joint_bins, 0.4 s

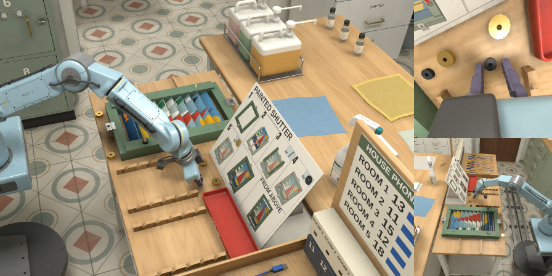R joints 18 58 -21 71 30 43 -57, 694 -327 857, 38 -8 -92, -19 -98 1, 31. Torso joints 494. Base. Camera 329 -1312 1968, 28 69 -67, 93 -36 2

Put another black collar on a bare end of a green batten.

129 129 129 128 128 127 127 0 128 128 128 128
